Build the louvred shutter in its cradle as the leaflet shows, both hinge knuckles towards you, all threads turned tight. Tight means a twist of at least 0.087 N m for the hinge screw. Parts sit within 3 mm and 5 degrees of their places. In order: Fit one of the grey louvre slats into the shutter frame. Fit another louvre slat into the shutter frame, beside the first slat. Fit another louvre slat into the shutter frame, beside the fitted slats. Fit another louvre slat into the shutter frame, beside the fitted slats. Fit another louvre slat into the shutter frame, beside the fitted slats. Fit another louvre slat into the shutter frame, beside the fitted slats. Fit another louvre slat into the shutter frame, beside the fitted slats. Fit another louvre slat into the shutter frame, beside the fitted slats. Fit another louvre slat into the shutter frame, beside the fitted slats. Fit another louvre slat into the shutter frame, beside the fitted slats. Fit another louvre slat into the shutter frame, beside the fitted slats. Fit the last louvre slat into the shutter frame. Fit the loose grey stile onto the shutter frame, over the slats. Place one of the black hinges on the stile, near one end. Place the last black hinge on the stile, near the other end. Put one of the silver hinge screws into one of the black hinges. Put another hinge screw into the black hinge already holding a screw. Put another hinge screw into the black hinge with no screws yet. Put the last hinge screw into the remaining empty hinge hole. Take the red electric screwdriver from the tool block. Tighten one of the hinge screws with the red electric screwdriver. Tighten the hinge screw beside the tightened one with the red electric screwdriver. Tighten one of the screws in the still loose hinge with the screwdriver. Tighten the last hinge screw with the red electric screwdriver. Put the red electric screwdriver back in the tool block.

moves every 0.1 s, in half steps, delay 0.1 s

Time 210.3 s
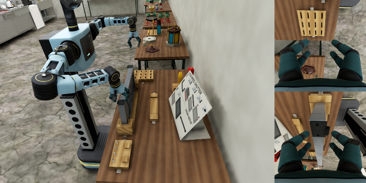C536 R466655455507595530400505509055t519465631i519536631m481535631r481465631e402588393 L487641628501600501400501509056t518536631i519463631m481464631r481536631e412589648

R498462499
hold
hold
hold
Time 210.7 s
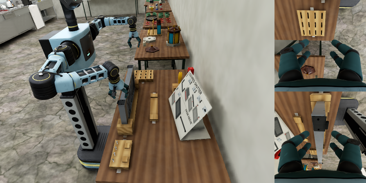C536 R466650455507595530400505509055t519465631i519536631m481535631r481465631e401588393 L487641628501600500400501509056t518536631i519463631m481464631r481536631e412589648

hold
R490500471t500512500i500488500m500488500r500512500
R481500438501500503500
R470504401500500504500t500512500i500488500m500488500r500512500
R466510382500502504500t500511500i500487500m500488500r500513500
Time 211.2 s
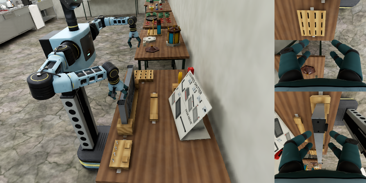C536 R465651451507595530400504508039t519473631i519529632m481528631r481472632e397588393 L487641628501600500400501509056t518536631i519463631m481464631r481536631e412589648

R462528375499500506500t500503499i500495499m500496499r500505499
R464550381t500507498i500490497m500491497r500510497e446506512
R471578399500500504500t500502499i500498499m500498499r500502499e470508508
R476602420t500505499i500494498m500494499r500506498
